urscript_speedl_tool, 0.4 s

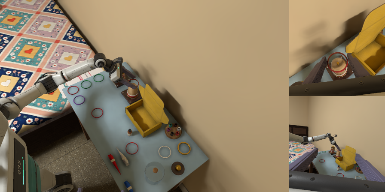R -91 745 131, 4 7 100, 100 0 -4, 128. L 0 969 793, 69 72 6, 9 0 -100, 71. Base. Camera 1871, 6 81 58, 100 -7 0

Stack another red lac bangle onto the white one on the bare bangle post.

speedl(in_tool([0.000, 0.000, 0.000, 0.00, 0.00, 0.00]), a=5) # right
rq_move(0) # right
speedl(in_tool([-0.012, -0.001, 0.009, 0.00, 0.00, 0.00]), a=5) # left
rq_move(119) # left
set_base([0.000, 0.000, 0.000])
